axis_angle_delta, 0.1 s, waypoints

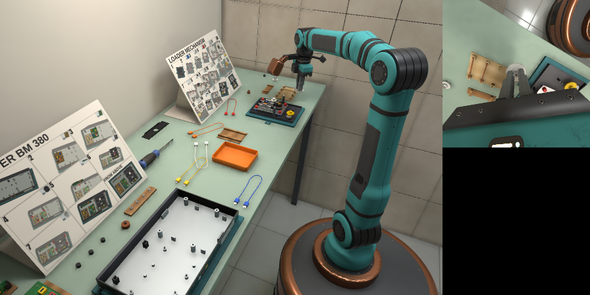R 604 -232 925, 0 0 -100, -92 40 0, 11. Base. Camera -303 898 1613, 64 -49 -59, -60 -80 0

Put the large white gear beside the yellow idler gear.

position: -4.6 7.4 0.3; rotation: 0.81 0.10 0.58 0.6; gripper: 0.9
base: 0.1 0.0 0.0
